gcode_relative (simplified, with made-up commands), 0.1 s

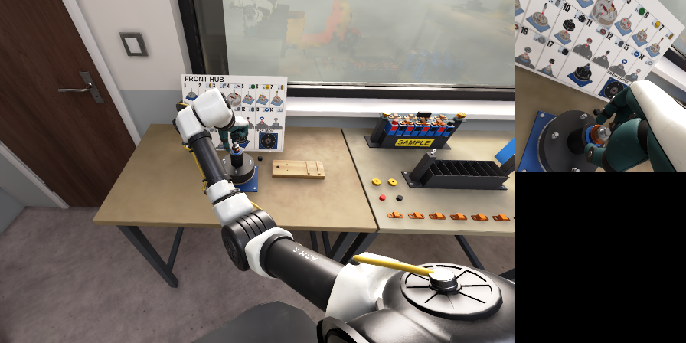R 618 -225 174, -1 0 -100, 71 -70 -1, 17, tips 15 24 124, 14 68 126, 6 43 74, -10 41 66, -21 39 60. Base. Head -27 46. Camera 69 -39 653, 61 -31 -73, -45 -89 0

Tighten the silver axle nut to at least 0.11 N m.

G91 G1 X-1.5 Y-8.8 Z6.2 A0.8 B-0.6 C1.5 S15.9
M100 (index) 1.6 -0.2 -0.3
